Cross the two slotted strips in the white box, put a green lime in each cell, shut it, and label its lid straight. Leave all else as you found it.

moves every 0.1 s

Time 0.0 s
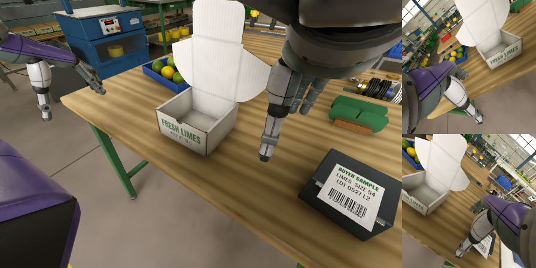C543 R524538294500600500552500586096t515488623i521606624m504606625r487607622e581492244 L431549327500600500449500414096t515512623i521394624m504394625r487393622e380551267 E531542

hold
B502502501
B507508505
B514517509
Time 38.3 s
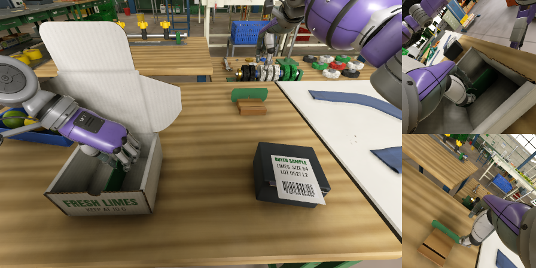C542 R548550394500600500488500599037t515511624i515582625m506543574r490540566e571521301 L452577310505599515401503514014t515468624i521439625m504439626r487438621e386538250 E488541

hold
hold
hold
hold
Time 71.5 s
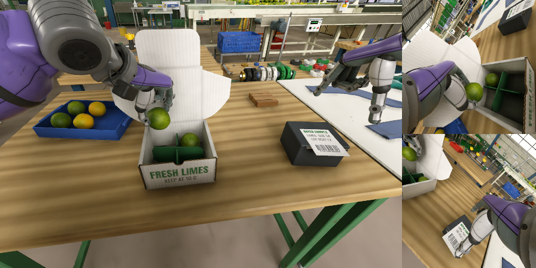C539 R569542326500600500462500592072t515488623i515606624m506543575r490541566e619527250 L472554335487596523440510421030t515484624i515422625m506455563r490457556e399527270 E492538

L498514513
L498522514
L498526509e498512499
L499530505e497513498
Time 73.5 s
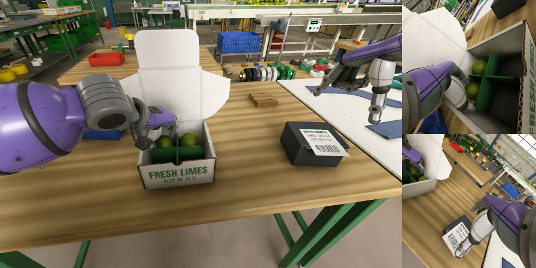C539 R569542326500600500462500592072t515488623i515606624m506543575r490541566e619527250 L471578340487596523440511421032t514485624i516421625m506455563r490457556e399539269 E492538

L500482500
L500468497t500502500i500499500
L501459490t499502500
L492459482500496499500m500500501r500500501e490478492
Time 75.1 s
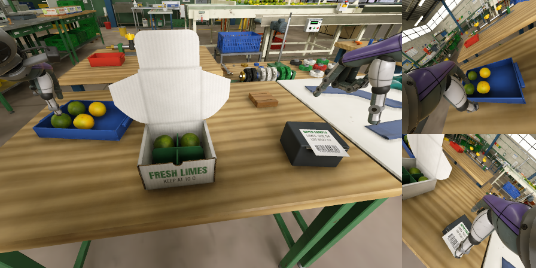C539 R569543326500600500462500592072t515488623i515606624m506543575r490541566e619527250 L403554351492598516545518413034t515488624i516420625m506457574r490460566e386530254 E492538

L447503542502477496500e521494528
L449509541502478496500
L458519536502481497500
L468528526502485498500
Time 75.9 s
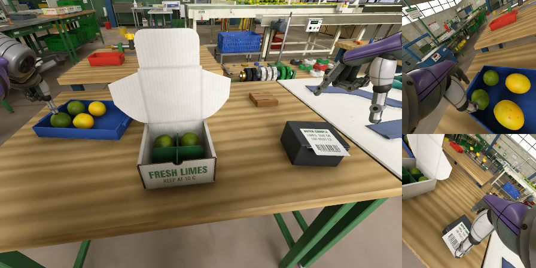C539 R569542326500600500462500592072t515488623i515606624m506543575r490541566e619527250 L380566369494599516574515434034t515488624i516420625m506457574r490460566e399532270 E492538

hold
hold
hold
L500512501t500502500i499497500
L500524502t500504500i499495500
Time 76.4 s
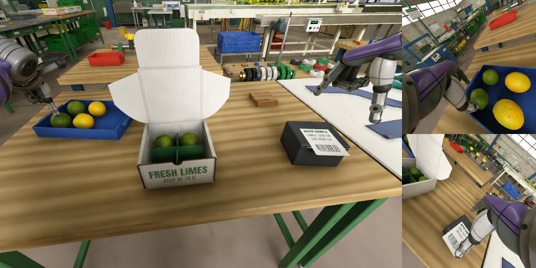C539 R569542326500600500462500592072t515488623i515606624m506543575r490541566e619527250 L380570369494599516574515434036t515488624i515418625m506457574r490460566e399533270 E492538

L499530503
L499526503i500497500
L499516502
hold
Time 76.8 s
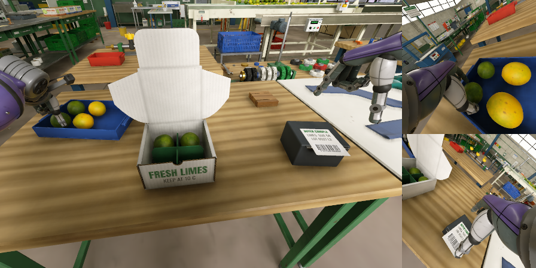C539 R569542326500600500462500592072t515488623i515606624m506543575r490541566e619527250 L380579370494599516573515434041t515492624i515414625m506457574r490460566e401538270 E492538

L500500500
hold
Lt500497500i500503500
Lt500495500i500506500
hold
Lt500496500i500505500
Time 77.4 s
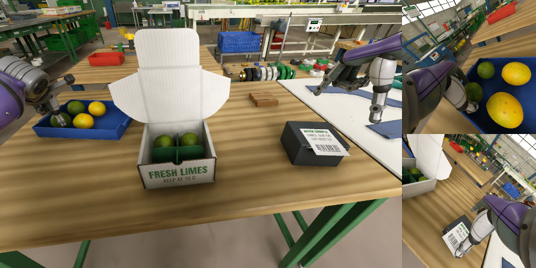C539 R569542326500600500462500592072t515488623i515606624m506543575r490541566e619527250 L380579370494599516573515434034t515487624i515420625m506457574r490460566e400538270 E492538

Lt500497500i500505500
Lt500497500i501500500
Li501503500
Lt501493499i501507499m500500498r500500498
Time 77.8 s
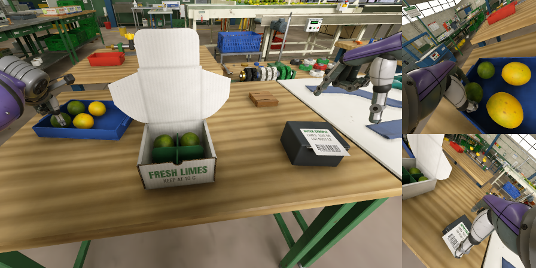C539 R569542326500600500462500592072t515488623i515606624m506543575r490541566e619527250 L380579370494599516573515434033t515486625i515420625m506457574r490460566e400538270 E492538

L500498500t501490499i501512499m500500497r500500497
L500488500m500500497
L501475500t501488499i501513499m500500497r500500497e499484499
L505460497500502500500m500500497r500500497e496479498
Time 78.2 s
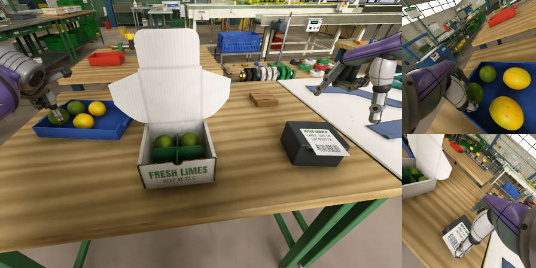C539 R569542326500600500462500592072t515488623i515606624m506543575r490541566e619527250 L380572370494599516573515434031t515486624i516423626m506457570r490460562e400536270 E492538

L510450492499506499500t501487498m500500497
L524459480498514498500m500500497r500500497
L538472469497522497500
L546485462497526496500m500500497r500499497
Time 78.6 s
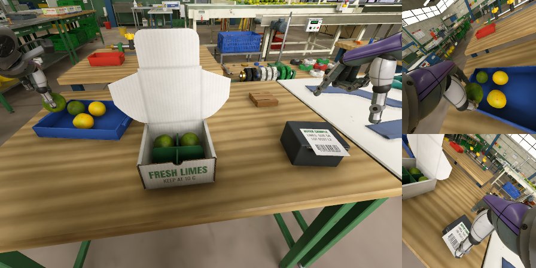C539 R569542326500600500462500592072t515488623i515606624m506543575r490541566e619527250 L390557362499599515560512421030t515485624i516423626m506456567r490460559e392530263 E492538

L549493461496527496500
L551496460496528496500m500500497r500499498e481501474
L550497461496528495500e485499477
L550496460496529495500e488499481
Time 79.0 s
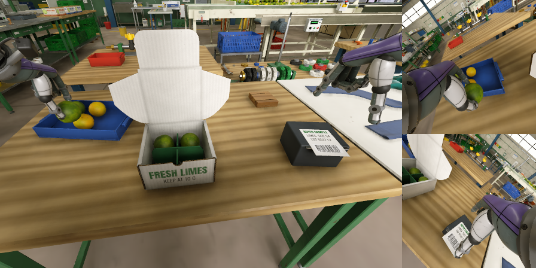C539 R569543326499600500462500592072t515488623i515606624m506543575r490541566e619527250 L413555344509599507520505402030t515485624i516423626m506456564r490459556e384531252 E492538

L550497461496528495500t501488499m500499499r500498499e491501485
L553497463496528495500
L555496467496527495500
L558498472496525496500
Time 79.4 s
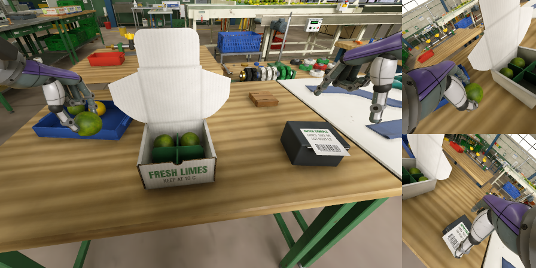C539 R569542326500600500462500592072t515488623i515606624m506543575r490541566e619527250 L436553328516599498481501402030t515485624i516423626m506456563r490457556e382531248 E492538

L561499477497522496500
L563500485497518497500e515499524
L565500491497516497500e521499531
Re500497499 L566501496498514497500e528499536
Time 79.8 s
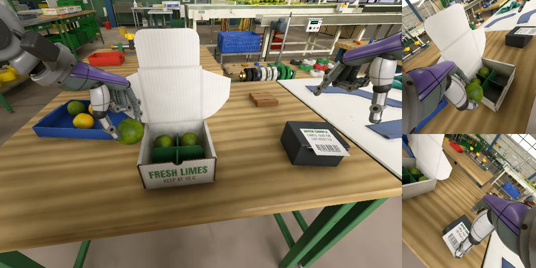C539 R569542326500600500462500592072t515488623i515606624m506543575r490541566e619527250 L459552322517598490459498409030t515485625i516423626m506456563r490457556e388531257 E492538

L564502500498511498500e532499536
L563501501499510498500e535499535
L560502501499510498500e536500532
L548502501499508498500e530500524
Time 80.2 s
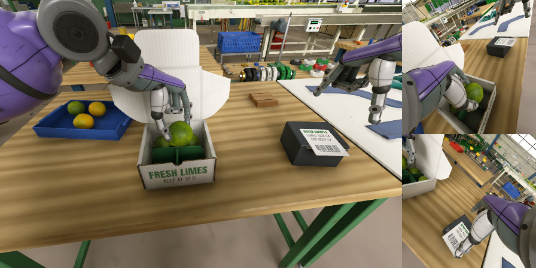C539 R569542326500600500462500592072t515488623i515606624m506543575r490541566e619526250 L488554322518597485443497418030t515485625i516423626m506456563r490457556e402531272 E492538

L533500501500505499500
L517500500
L505500500
hold
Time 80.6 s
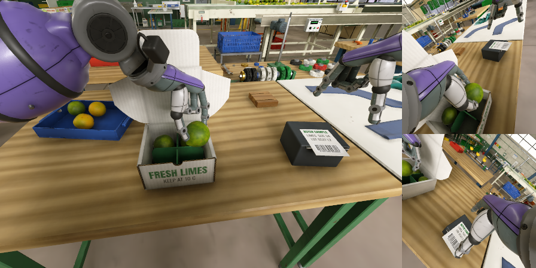C539 R569542326500600500462500592072t515488623i515606624m506543575r490541566e619526250 L494554322518597484441498419030t515485625i516423626m506456563r490457556e408531276 E492538

hold
L498509500500500499500
L497518499500501499500
L496525499
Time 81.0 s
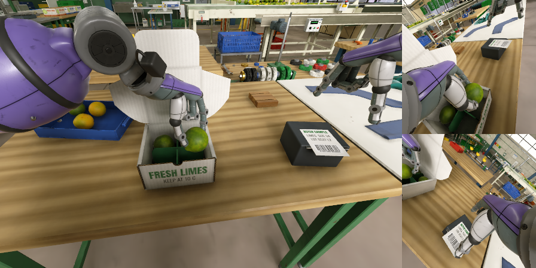C539 R569542326500600500462500592072t515488623i515606624m506543575r490541566e619526250 L493559322519597484440498420030t515485625i516423626m506456563r490457556e407534275 E492538

L498527500
L499530500
L500529500
L500527499
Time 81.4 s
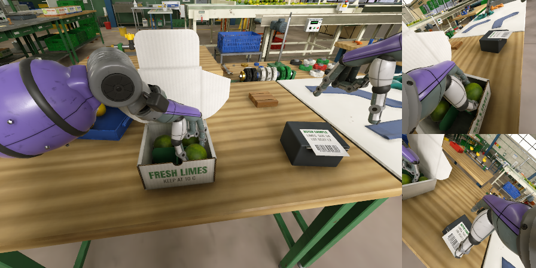C539 R569542326500600500462500592072t515488623i515606624m506543575r490541566e619526250 L493571322519597484440498420030t515485625i516423626m506456563r490457556e406540274 E492538

L500522500t502488499i500512498e497508497
L500517500
L500513500
L500507499
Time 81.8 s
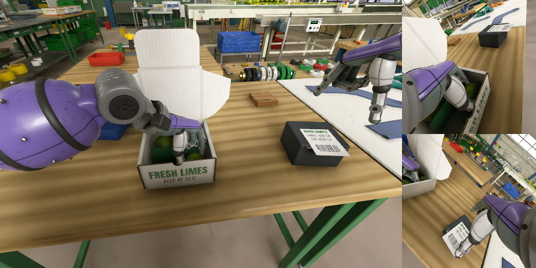C539 R569542326500600500462500592072t515488623i515606624m506543575r490541566e619526250 L493578322519597484440498420030t516485625i514423626m506456563r490457556e405543273 E492538

hold
L500500500
hold
hold
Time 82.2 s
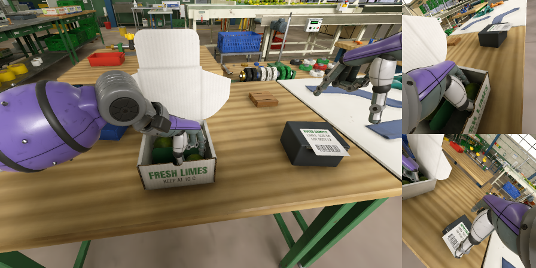C539 R569542326500600500462500592072t515488623i515606624m506543575r490541566e619526250 L493578322519597484440498420030t516485625i514423625m506456563r490457556e405544273 E492538

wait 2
L500500500t500494499i501506499
L500501500t501500500i500501500
Lt500501500i500499500
L500499500t500502500i500499500
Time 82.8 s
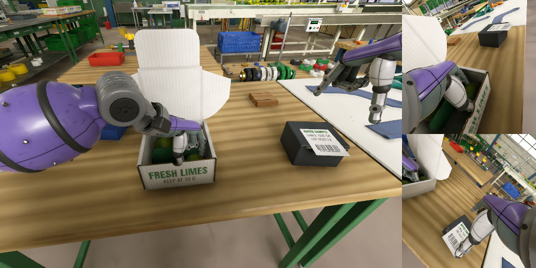C539 R569542326500600500462500592072t515488623i515606624m506543575r490541566e619526250 L493579322519597484440498420032t516486625i514422626m506456563r490457556e405544273 E492538

L500488499t500502500i500498500
L500475500t500503500i500497500
L501461500t501504500
L497456500501499500500t500502500m500500502r500501502
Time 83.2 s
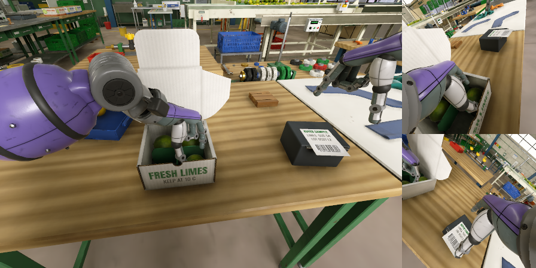C539 R569542326500600500462500592072t515488623i515606624m506543575r490541566e619526250 L493569322519597484440498420036t516489625i514419626m506456563r490457556e406540274 E492538

L477462499503495501500t500499500m500501505r500502504
L454474498506490501500m500500506r500502506e468485475
L440483497508487501500t499498500i501500500m500500506r500502506e459490463
L435489497509486501500i501501500m500500506r500501505e458496456
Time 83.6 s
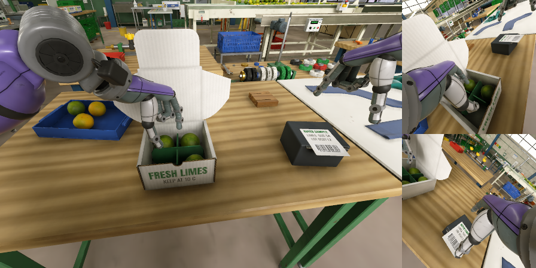C539 R569542326499600500462500592072t515488623i515606624m506543575r490541566e619526250 L477557322519598495451505413035t516488625i514419626m506456569r490459561e395533265 E492538

L434492499510485502500r500501504e463499454
L435494502510485502500m500500503e469499454
L436495509510484502500r500500502
L438497517510483502500m500500501
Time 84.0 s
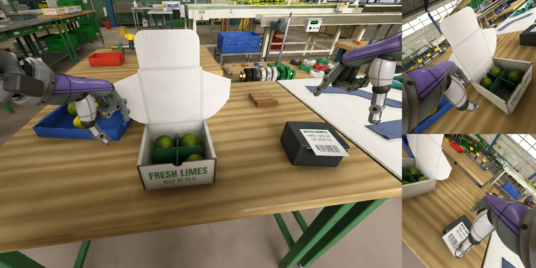C539 R569542326499600500462500592072t515488623i515606624m506543575r490541566e619526250 L449554324516598513471518406034t515487625i515419626m506456574r490460565e381533246 E492538

L442498527511483502500
L446500535512483502500
L450502542512483502500
L455503546511483502500
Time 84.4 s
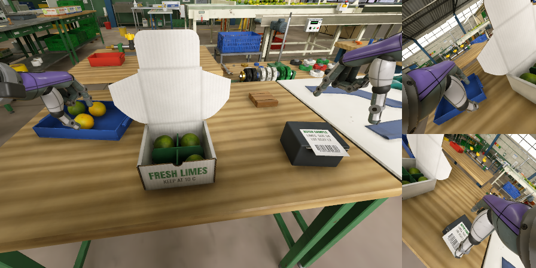C539 R569542326500600500462500592072t515488623i515606624m506543575r490541566e619526250 L428553336509595530492531405034t515487625i515419626m506456574r490460566e378536240 E492538

L458504548511483502500e507506515
L458504549511483502500
L458504549512483502500
L458504549512483502500
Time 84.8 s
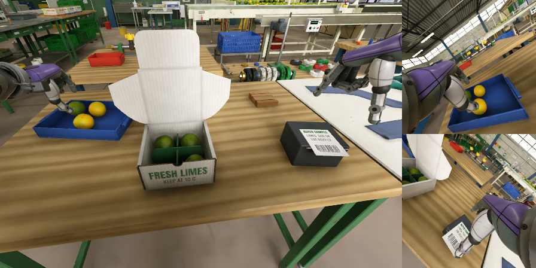C539 R569542326500600500462500592072t515488623i515606624m506543575r490541566e619526250 L409554357498589545513545412034t515487625i515419626m506456574r490460566e382539248 E492538

L458505549512483502500
L460507548511483502500e524511533
L465516543510485502500e526513531
L471525537509487501500e527515527
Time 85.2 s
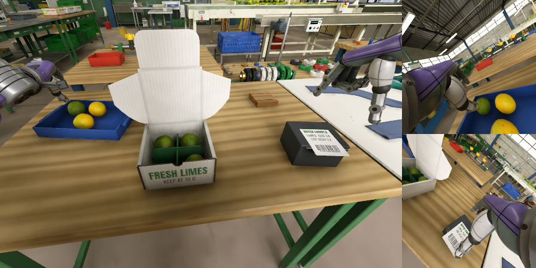C539 R569542326500600500462500592072t515488623i515606624m506543575r490541566e619526250 L390557377483581556532558425034t515487625i515419626m506456574r490460566e391544260 E492538

L483531522506492501500e520516518
L494530511e513516509
L500517504
L501507501
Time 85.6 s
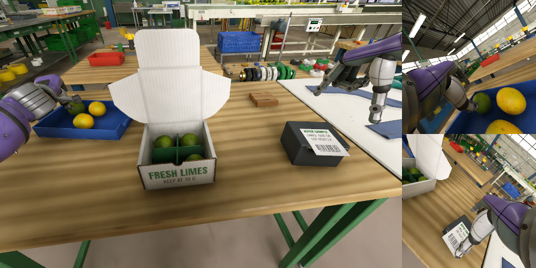C539 R569542326500600500462500592072t515488623i515606624m506543575r490541566e619526250 L384568385477577560538563433034t515487625i515419626m506456574r490460566e397549265 E492538

hold
hold
L500512503t500503500i500497500
L498523507t500505500i500495500
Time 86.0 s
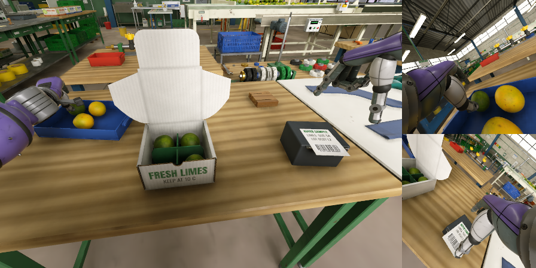C539 R569542326500600500462500592072t515488623i515606624m506543575r490541566e619526250 L383572386477577560538564433036t515488625i515418626m506456574r490460566e398550265 E492538

L497528511
L496523511
L498514507
hold
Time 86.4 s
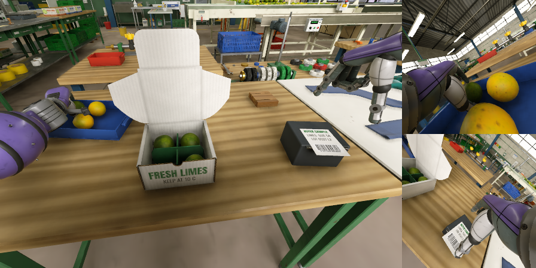C539 R569542326500600500462500592072t515488623i515606624m506543575r490541566e619526250 L382580389477577560538564433041t515492625i515415626m506456574r490460566e404554269 E492538

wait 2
L500500500t500499500i500502500
Lt500497500i500505500
hold
Lt500497500i500505500
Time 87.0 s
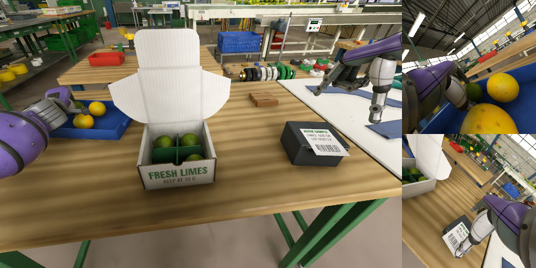C539 R569542326500600500462500592072t515488623i515606624m506543575r490541566e619526250 L382579389477577560538564433037t515490625i515419626m506456574r490460566e404554269 E492538

Lt500497500i500505500
Li500500499
Lt500497500i500499500
Lt500497500
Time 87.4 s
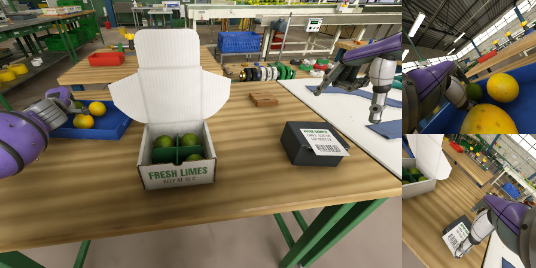C539 R569542326500600500462500592072t515488623i515606624m506543575r490541566e619526250 L382579389477577560538564433034t515487625i515419625m506456574r490460566e404554269 E492538

Lt500496499
Lt500496500
Lt500499500i500501500
Lt500496500i501506500m500500499r500500499
